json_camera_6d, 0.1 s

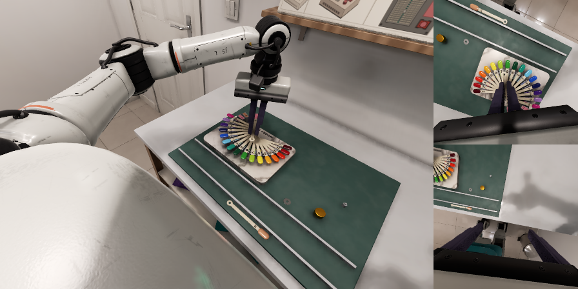R 286 138 145, 0 69 72, 73 50 -48, 128. L 112 -45 580, 0 69 72, -97 -18 17, 8. Base. Camera 501, 0 -69 -72
{"right": {"position": [0.286, 0.138, 0.145], "rotation": [0.687, -0.524, 0.503, 0.727, 0.496, -0.475], "gripper": 0.128}, "left": {"position": [0.112, -0.045, 0.580], "rotation": [-0.252, 0.698, -0.670, -0.968, -0.182, 0.174], "gripper": 0.008}, "base": [0.000, 0.000, 0.000]}

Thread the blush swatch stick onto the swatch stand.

{"right": {"position": [0.286, 0.137, 0.146], "rotation": [0.687, -0.524, 0.503, 0.727, 0.496, -0.475], "gripper": 0.128}, "left": {"position": [0.114, -0.065, 0.600], "rotation": [0.054, 0.721, -0.691, -0.999, 0.039, -0.038], "gripper": 0.000}, "base": [0.000, 0.000, 0.000]}
